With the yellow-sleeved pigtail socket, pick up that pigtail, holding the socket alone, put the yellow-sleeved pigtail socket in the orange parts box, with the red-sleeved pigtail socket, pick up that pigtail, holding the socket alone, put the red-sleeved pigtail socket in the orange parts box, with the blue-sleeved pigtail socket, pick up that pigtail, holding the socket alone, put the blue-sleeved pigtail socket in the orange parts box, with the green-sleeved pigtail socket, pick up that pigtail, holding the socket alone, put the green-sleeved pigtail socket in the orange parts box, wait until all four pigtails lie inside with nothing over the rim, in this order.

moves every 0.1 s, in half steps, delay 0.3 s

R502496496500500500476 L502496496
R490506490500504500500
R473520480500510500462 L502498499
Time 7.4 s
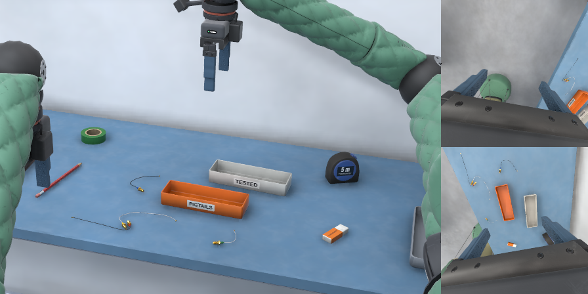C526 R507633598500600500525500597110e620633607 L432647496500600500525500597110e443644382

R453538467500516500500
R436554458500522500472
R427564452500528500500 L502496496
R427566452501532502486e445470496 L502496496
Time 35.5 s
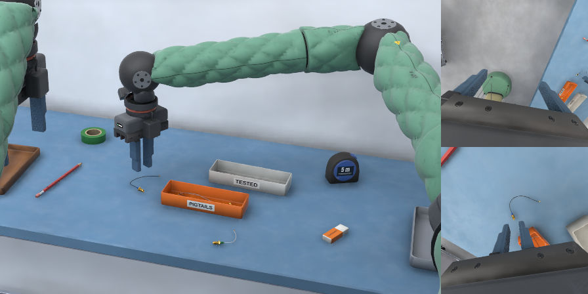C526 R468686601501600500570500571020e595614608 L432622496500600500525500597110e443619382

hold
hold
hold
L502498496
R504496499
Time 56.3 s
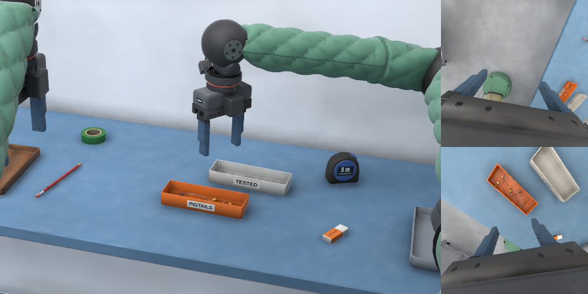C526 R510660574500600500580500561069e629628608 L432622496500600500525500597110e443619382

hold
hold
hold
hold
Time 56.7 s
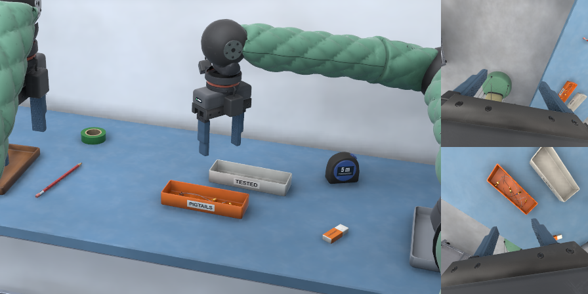C526 R510660574500600500580500561069e629628608 L432622496500600500525500597110e443619382

hold
hold
hold
hold
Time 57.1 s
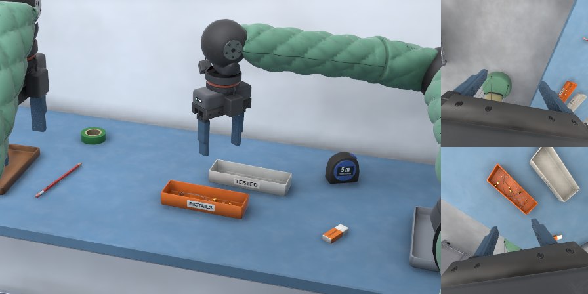C526 R509660574500600500580500561069e629628608 L432622496500600500525500597110e443619382

hold
hold
hold
hold
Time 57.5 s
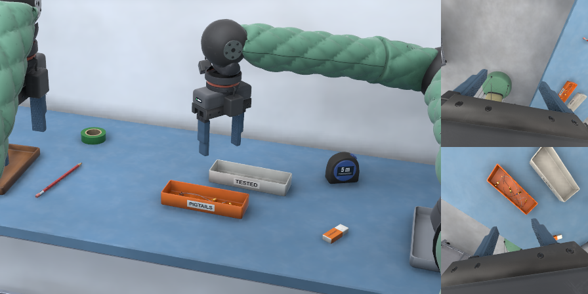C526 R509660574500600500580500561069e629628608 L432622496500600500525500597110e443619382

hold
hold
hold
hold
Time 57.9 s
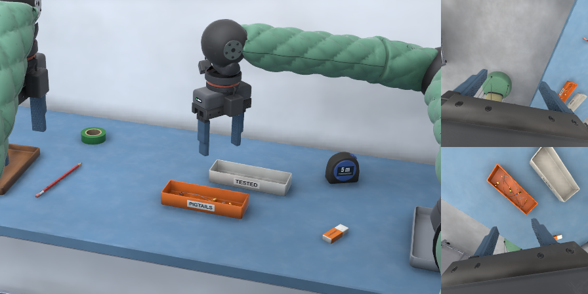C526 R509660574500600500580500561069e629628608 L432622496500600500525500597110e443619382

hold
hold
hold
hold
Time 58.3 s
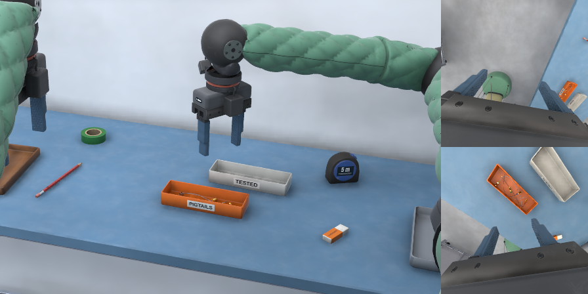C526 R509660574500600500580500561069e629628608 L432622496500600500525500597110e443619382

hold
hold
hold
hold
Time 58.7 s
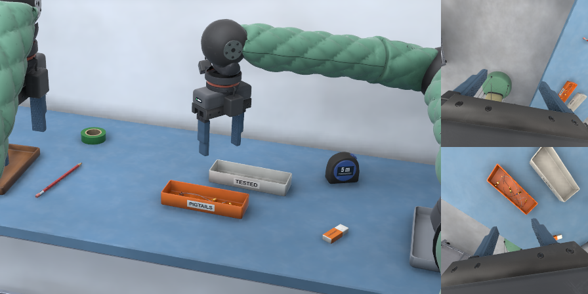C526 R509660574500600500580500561069e629628608 L432622496500600500525500597110e443619382

done
